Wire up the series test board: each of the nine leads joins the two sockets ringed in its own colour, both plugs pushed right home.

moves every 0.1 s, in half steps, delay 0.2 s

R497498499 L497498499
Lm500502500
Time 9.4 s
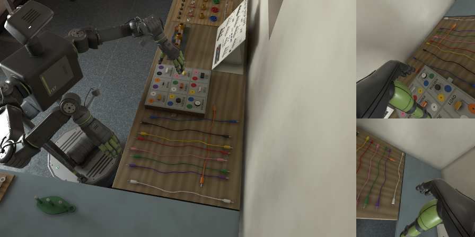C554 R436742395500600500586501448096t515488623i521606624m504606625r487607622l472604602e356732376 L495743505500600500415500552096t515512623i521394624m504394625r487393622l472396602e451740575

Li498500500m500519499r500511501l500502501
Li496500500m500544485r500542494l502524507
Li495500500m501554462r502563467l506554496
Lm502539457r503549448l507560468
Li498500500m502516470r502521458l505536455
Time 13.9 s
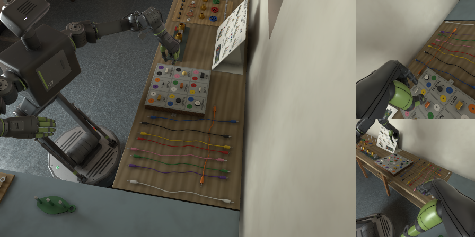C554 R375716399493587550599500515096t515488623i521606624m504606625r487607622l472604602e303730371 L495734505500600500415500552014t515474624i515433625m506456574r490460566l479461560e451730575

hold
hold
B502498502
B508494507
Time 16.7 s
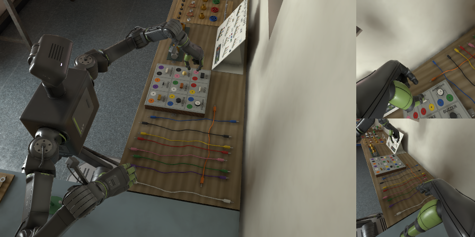C554 R451717350474586543586500551096t515488623i521606624m504606625r487607622l472604602e395730297 L523734493500600500401500517014t515474624i515433625m506456574r490460566l479461560e457730541

hold
L492482498498504501500
L481470493496510500500
L460476482489520502500
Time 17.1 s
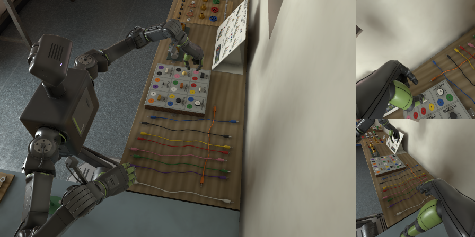C554 R451716350475587543586500551096t515488623i521606624m504606625r487607622l472604602e394730297 L523733493500600500401500517014t515474624i515433625m506456574r490460566l479461560e457730542

L441492474486528504500
L431504470484532505500
L430512468485534507500
L429518467484534508500
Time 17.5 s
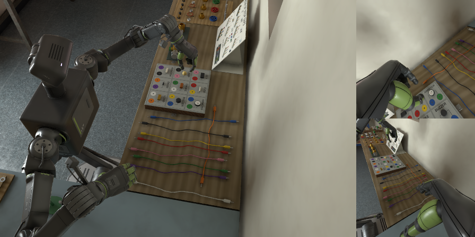C554 R451716350475586543586500551096t515488623i521606624m504606625r487607622l472604602e394730297 L513730488498600492406500533014t515474624i515433625m506456574r490460566l479461560e455730543

L431520466485534510500
L434524466486534511500
L435530468486534511500
L439540470486534511500
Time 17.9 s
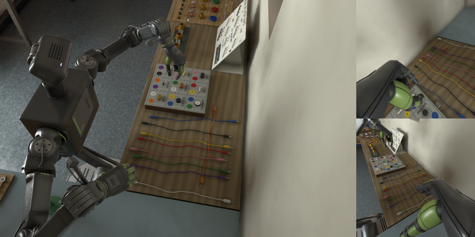C554 R451716350475586543586500551096t515488623i521606624m504606625r487607622l472604602e395730297 L498734480489598483418500557014t515474624i515433625m506456574r490460566l479461560e448734548

L446548475487534513500
L453558478488532515500
L458566479488532515500e479518508
L466570484490534514500
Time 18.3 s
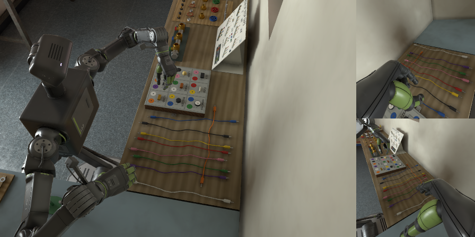C554 R451716350475586543586500551096t515488623i521606624m504606625r487607622l472604602e395730297 L485744473475594478435500576014t515474624i515433625m506456574r490460566l479461560e443738551

L470572486492534514500
L473574487492534514500
L476576489494534516500
L479576489494532516500
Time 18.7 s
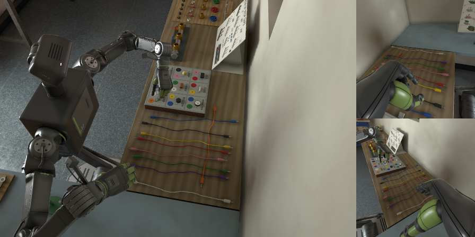C554 R451716350475586543586500551096t515488623i521606624m504606625r487607622l472604602e394730297 L477760469459589481456500590014t515474624i515433625m506456574r490460566l479461560e440744552

L479578489496534517500
L483578492498534515500
L486578492498534515500
L486578492498532515500
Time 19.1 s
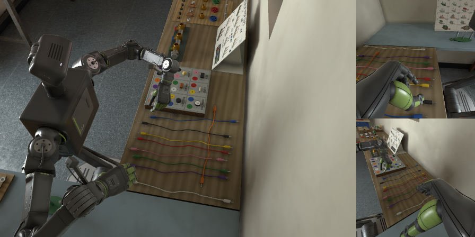C554 R451716350475587543586500551096t515488623i521606624m504606625r487607622l472604602e394730297 L473777467444582489481500598014t515474624i515433625m506456574r490460566l479461560e443754546

L487574494500530514500
L490564495501528513500
L491552496502524511500
L493540497503518508500
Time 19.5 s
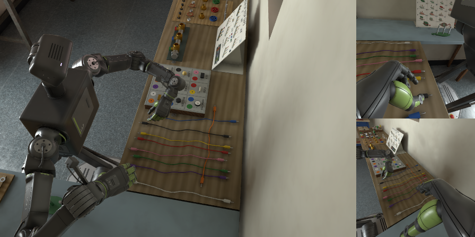C554 R451717350475587543586500551096t515488623i521606624m504606625r487607622l472604602e394730297 L470795466433574505507500600014t515474624i515433625m506456574r490460566l479461560e449766535

L494530499500512504500
L497514499501506502500
L498504501
hold
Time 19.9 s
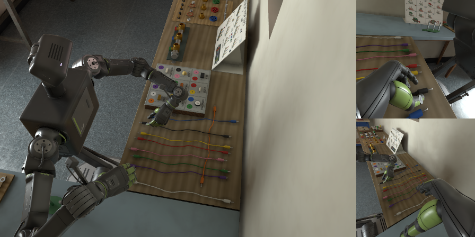C554 R451717350475586543586500551096t515488623i521606624m504606625r487607622l472604602e394730297 L469802465430571512517500599014t515474624i515433625m506456574r490460566l479461560e451769530

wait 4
L499498503
hold
hold
hold
L491506501
L482514502499498498500
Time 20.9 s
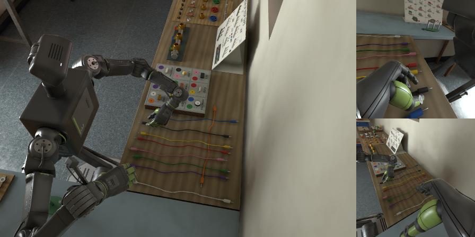C554 R451717350475586543586500551096t515488623i521606624m504606625r487607622l472604602e394730297 L469802466430571513517500598014t515474624i515433625m506456574r490460566l479461560e451769530

L478518502
L481520503500498500500e490502511
L487518501
L494512502
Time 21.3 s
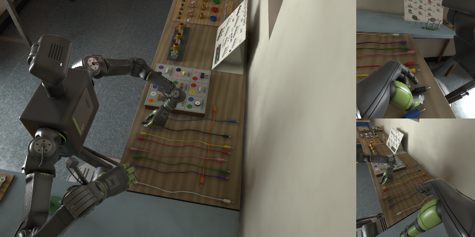C554 R451716350475586543586500551096t515488623i521606624m504606625r487607622l472604602e394730297 L466805466431571512516500599014t515474624i515433625m506456574r490460566l479461560e449770531

L496508500t499499500
Lt499494499i500504499m500500499r500500499l500500499
L497508502t499488497i501509498m500500497r500500497l500500497
Lt499485496i501512497l501500497
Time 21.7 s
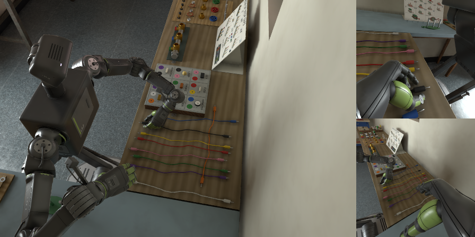C554 R451717350475586543586500551096t515488623i521606624m504606625r487607622l472604602e395730297 L465807465431571511516500599013t517474624i516434625m506456574r490460566l479461560e449770532

L496506505t499490497m500500497r500500497
L496502505497500499500t499496499i500505499m500500497r500500497l501499497
L496500505496500500500t499496499m500500497
Li500506499m500500497r500500497l500500498
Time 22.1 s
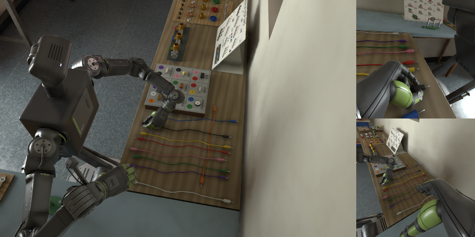C554 R451717350475586543586500551096t515488623i521606624m504606625r487607622l472604602e395730297 L465807465431571511516500599001t517465622i516440624m506456570r490460563l479461557e448770532

Lt499495499m500500497r500500497l500500498
hold
L496502505t500494499i501507498m500500497r500499497l500499498
hold
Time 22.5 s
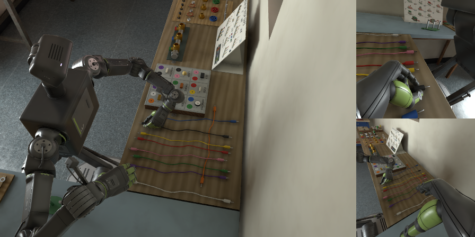C554 R451717350475586543586500551096t515488623i521606624m504606625r487607622l472604602e395730297 L464807465430571509516502599001t517465623i516440624m507456567r490460559l479460553e448771532

hold
L497500502t499493498i501508497m500499498r500499499l500499499
L497496502
L497490502
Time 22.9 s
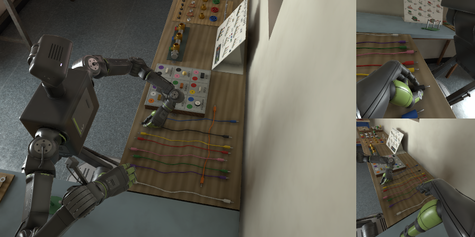C554 R451717350475586543586500551096t515488623i521606624m504606625r487607622l472604602e395730297 L464807465430571510516502599001t517464623i516440624m507456564r490459557l479459552e448771532

L498484504t500495499i501506499r499499499
L499478503t500498500i500502500r499499500
L498474501t501499500i500501500m500500502r500500501l500500501
L498482501t501497499i501503499m500501503r500500502l501501502
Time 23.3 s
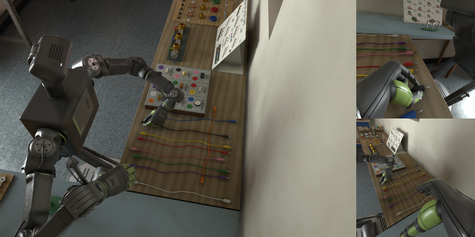C554 R451716350475586543586500551096t515488623i521606624m504606625r487607622l472604602e395730297 L464804466430571510516502599002t515465624i516440625m507455563r490458556l478458551e448770533

Lm500501503r500500502
Lm500500502r500500502
Li500503499l500500501
L498496501t500496499i500504499
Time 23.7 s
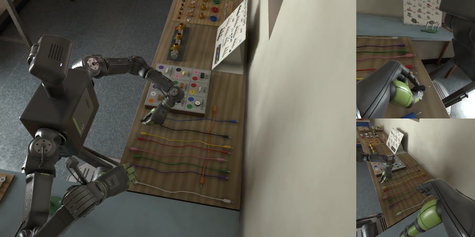C554 R451717350475586543586500551096t515488623i521606624m504606625r487607622l472604602e395730297 L464802466430571510516502599002t516465624i516440625m507456566r490458559l479459553e448769533

L498480501500498500500t500495499i500505499r500500499
L498462501499496498500t501494499i501506499m500500499l500500499
L497444502501490497500m500500498r500499498
L493428504501482497500l500499498
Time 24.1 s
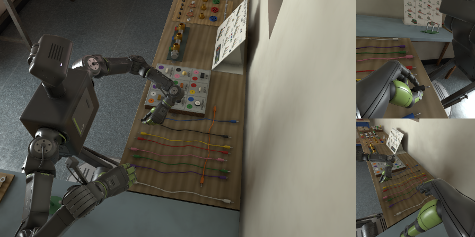C554 R451717350475586543586500551096t515488623i521606624m504606625r487607622l472604602e395730297 L464799466430571509515502599002t516465624i516440625m507456566r490458559l478459554e448768534

L490414506500476496500t501494498i501507498
L488404507500472496500
L488396507500470496500t501493498i501508498e474442549
L485394507501468494500t501491497i501509497m500499499r500500499
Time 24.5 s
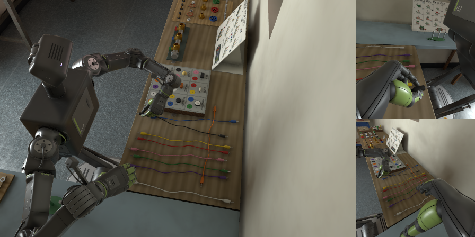C554 R451716350475586543586500551096t515488623i521606624m504606625r487607622l472604602e395730297 L463783466432573499500501600001t516464624i516441625m507456564r490457557l478458552e446762540

L485396507501468494500t501489496i501511496
L484396505501470494500t501487496i501512496
L485394507501470494500t501486495i502513495
L485394510502470496500t502484495i503515494
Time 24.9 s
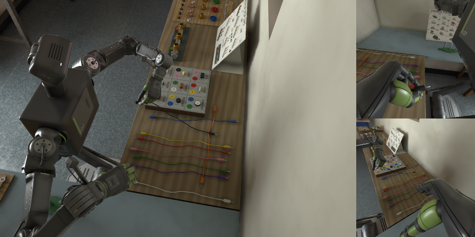C554 R451716350475586543586500551096t515488623i521606624m504606625r487607622l472604602e394730297 L460760467438577484477501597001t517464624i516441625m507455563r490457556l478458551e440749550

L484394512502470496500
L485396514502470496500m500500499
L489398521502470496500
L493404530502470496500
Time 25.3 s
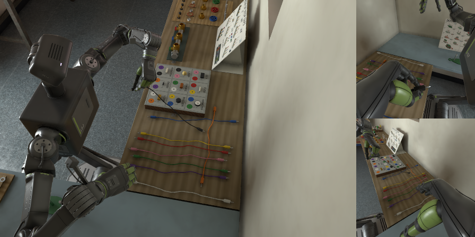C554 R451716350475586543586500551096t515488623i521606624m504606625r487607622l472604602e394730297 L457737468446580472455500589000t517463624i517442625m507455563r490457556l478458551e434737556

L498426542502474496500
L505452553505480497500
L514480567511494488500
L520504577517506478500
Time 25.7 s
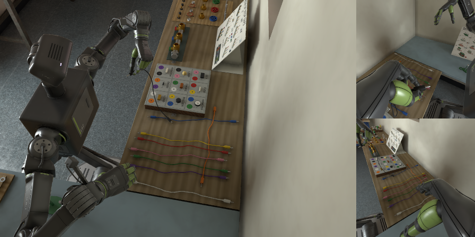C554 R451716350475586543586500551096t515488623i521606624m504606625r487607622l472604602e394730297 L457718477457582463436500577000t517463624i517442625m507455562r490457556l478458551e428728559

L521522579521512473500
L519530578521514473500t501490497i501510497l500500499e432466517
L518536576520514471500t501492497i501509497
L518542574520514471500t501494498i500506498
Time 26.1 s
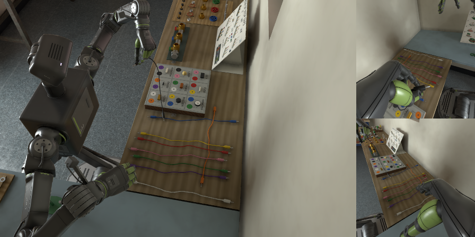C554 R451716351475586543586500551096t515488623i521606624m504606625r487607622l472604602e394730297 L461721492469592476440500580000t517464624i517441625m507455562r490457556l478458551e419724562

L517548572520514471500t501492497i501508497
L519550571519512469500t500494498i500506498m500500501l501500501
L518550569517512468500
L515552569517514468500t501492498i501508498
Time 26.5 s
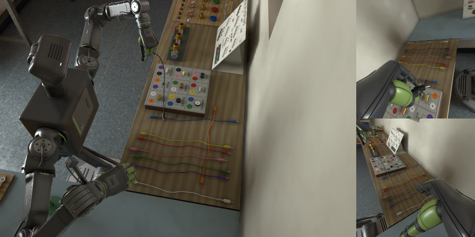C554 R450716350475587543586500551096t515488623i521606624m504606625r487607622l472604602e395730297 L466731509488599492448501586001t517464624i516441625m507455562r490457556l478458551e402716563

L515554569516514466500t501494498i501507498
L516554566515514467500t500493498
L515556564515512467500i501508497
L516560566515512467500t500494498i501507498
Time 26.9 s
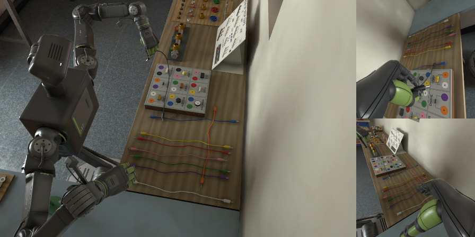C554 R450716350475587543586500551096t515488623i521606624m504606625r487607622l472604602e395730297 L470743525512599504457502590001t517464624i516441625m507455563r490457556l478458551e388714561

L513562562513514468500t501493498
L513564558510514468500t501491497i501509497
L511572552510514468500t501489497i502511496
L509578544510512468500t501491498i502509497
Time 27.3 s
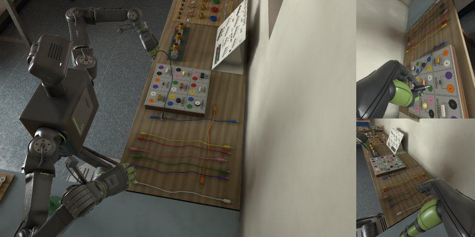C554 R450716351475587543586500551096t515488623i521606624m504606625r487607622l472604602e395730297 L474757540537592511466502594001t517464624i516441625m507455563r490457556l478458551e379717560

L506576532509512469500t501493498i501507498
L502572522508512471500t501491497i501509497
L501562513507510477500t501493498i501507498m500500499l500500499
L499552506504508481500t500494498
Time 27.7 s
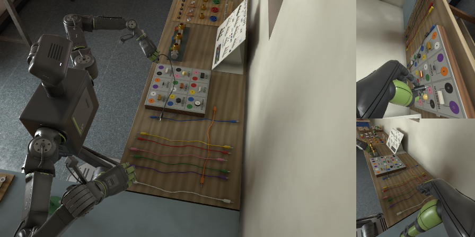C554 R450716351475587543586500551096t515488623i521606624m504606625r487607622l472604602e395730297 L477773549559580512476503597001t517464624i516441625m507455563r490457556l478458551e373725558

L499540503505506485500
L498530501502504489500m500500501l500500501
L500516500
hold
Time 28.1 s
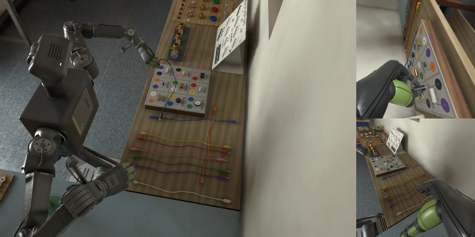C554 R450716351475587543586500551096t515488623i521606624m504606625r487607622l472604602e395730297 L477784550570570512481502598001t517464624i516441625m507455562r490457556l478458551e370734557

hold
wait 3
L501498497
L502498496
hold
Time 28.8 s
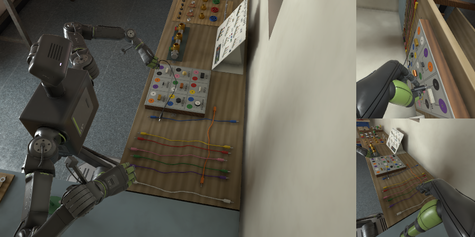C554 R450716351475587543586500551096t515488623i521606624m504606625r487607622l472604602e395730297 L477785550571570511482503598001t517464624i516441625m507455563r490457556l478458551e370735557

hold
hold
L501504497501500497500t501494498i500506498l501500500
L502516496501500494500i500505498m499501501r500500501
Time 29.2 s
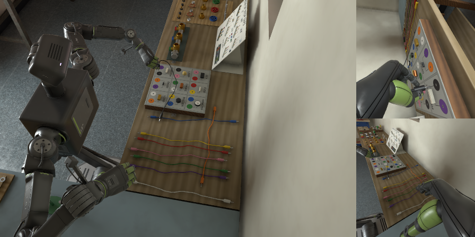C554 R450716351475587543586500551096t515488623i521606624m504606625r487607622l472604602e395730297 L477785550571570511482503598001t517464624i516441625m507455563r490457556l478458551e370735557

L502522496501500494500t501495498l501501501
L502520499501500494500m500500501
L502512499t500495499m500500501r500501501
L502506499t500495499l500500501
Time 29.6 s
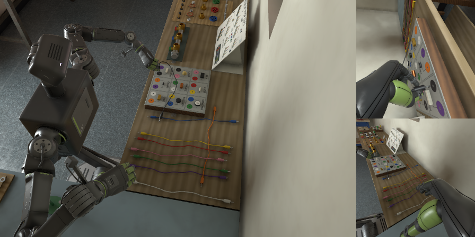C554 R450716351475587543586500551096t515488623i521606624m504606625r487607622l472604602e395730297 L478789549573567512482503598001t517465624i516441625m506456564r490457557l479459552e370738556

L501504497m500500501
Li500504499m500500501
L502502499
hold
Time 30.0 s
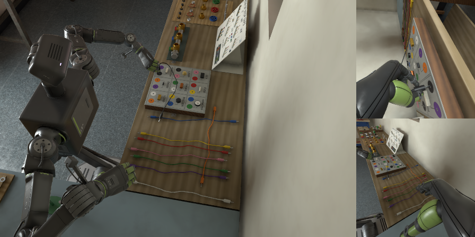C554 R450716351475587543586500551096t515488623i521606624m504606625r487607622l472604602e395730297 L478791549574566512482503598001t517465624i516441625m506456565r490458558l478459553e370739556

L503502501
L501502502
L498500501
L497500499
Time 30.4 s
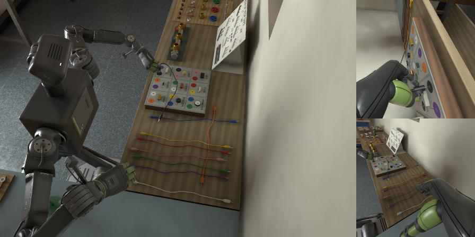C554 R450716351475587543586500551096t515488623i521606624m504606625r487607622l472604602e395730297 L478791549574566512482503598001t517464624i516440625m506456566r490458558l478459553e370739556

L498502497
L501502497
hold
L502502499
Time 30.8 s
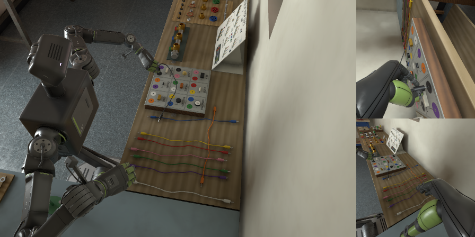C554 R450716351475587543586500551096t515488623i521606624m504606625r487607622l472604602e395730297 L477792549574566512482503598001t516464624i516440625m506456566r490458558l478459553e370740556

hold
hold
Lt502494499i501507498
Lt502493498i501509497m500500499l500500499
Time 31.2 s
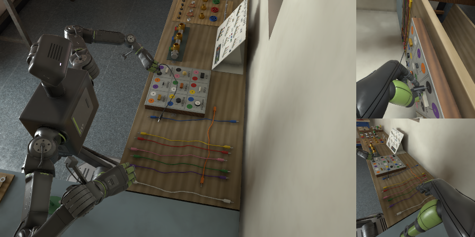C554 R450716351475587543586500551096t515488623i521606624m504606625r487607622l472604602e395730297 L478792549574566512482503598001t516464624i516440625m506456566r490458558l478459553e370740556

L503502501t502492498r499499499l500499499
Lt502490497i502510497m500499498r499499498
Lt502489496i502511496l500499499
hold
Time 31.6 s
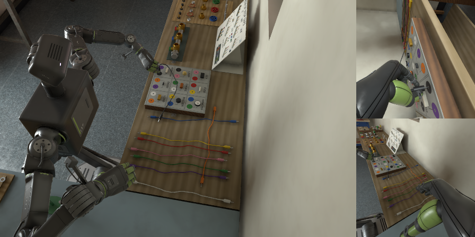C554 R450716350475587543586500551096t515488623i521606624m504606625r487607622l472604602e395730297 L478792549574566512482503598001t516464624i516441625m507456565r490458557l478459552e370740556

Lm500500499
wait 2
L500502500503500501500
L501504502507500500500
L501506502506500501500
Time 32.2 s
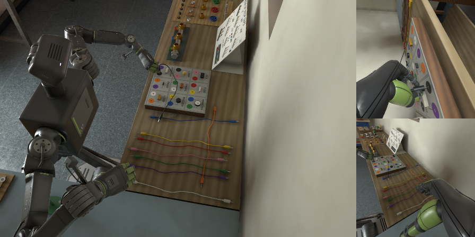C554 R450716350475587543586500551096t515488623i521606624m504606625r487607622l472604602e395730297 L478792549574566512482503598000t516464624i516441625m507455563r490457556l478458551e370740556

L501506502
L501506502
hold
hold
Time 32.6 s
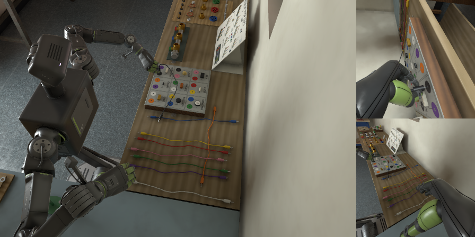C554 R450716350475587543586500551096t515488623i521606624m504606625r487607622l472604602e395730297 L478792549574566514482499598000t516463624i516441625m507455563r490457556l478458551e370739556

Lt504487496i502514495
Lt505484495i503516494
L502506503t505484494i503517494
L502508503
L501508502
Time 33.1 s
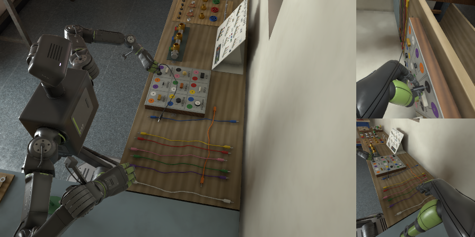C554 R450716350475587543586500551096t515488623i521606624m504606625r487607622l472604602e395730297 L478792549574566514482499598000t516463624i516441625m507455563r490457556l478458551e370739556

hold
Lt500487495
hold
Lt497503502i499498502m500501512r501502510l501503508
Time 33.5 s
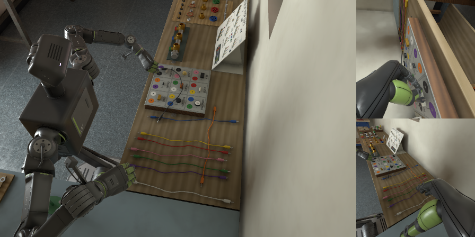C554 R450716351475587543586500551096t515488623i521606624m504606625r487607622l472604602e395730297 L478794550574566514482499598000t519458622i517448623m507455563r490457556l478458551e370739556

Lt498502502
Lt498501502i500500502
Lt499498501i500503501
Lt500497499i501504498
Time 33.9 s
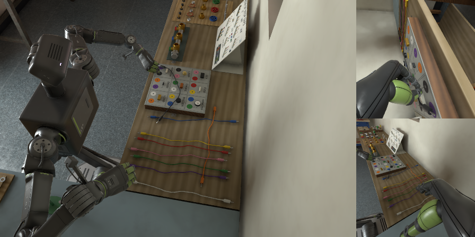C554 R450716351475587543586500551096t515488623i521606624m504606625r487607622l472604602e395730297 L478794550574566514482499598000t516460624i516445625m507456573r491459565l479461559e370739556

Lt501488496i502513495m500500497r499500498l500500499
Lt502485495i503515494l501500498
Lt501493497i501508497r500500498
Lt500506500i499494500m500501501r500500501l500500501
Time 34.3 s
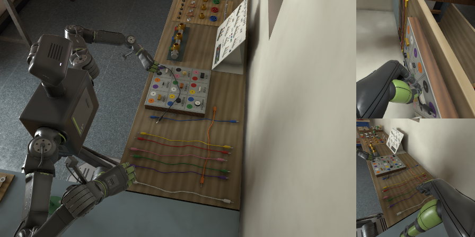C554 R450716351475587543586500551096t515488623i521606624m504606625r487607622l472604602e395730297 L478794550574566514482499598000t515458624i517448625m507456573r490459565l479461559e370739556

L502498499t500515500i498485500m500500503
Lt500515500
Li499490500
L500498500t500504500
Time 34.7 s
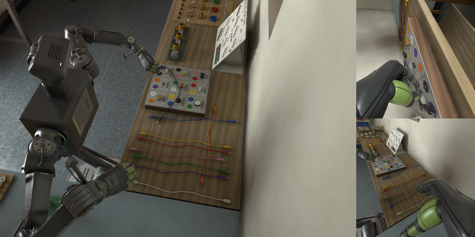C554 R450716351475587543586500551096t515488623i521606624m504606625r487607622l472604602e395730297 L478794550574566514482500598004t515467624i516439625m507456574r490459565l478461559e370739556

hold
L497496499
L489488498
L482476495501500502500
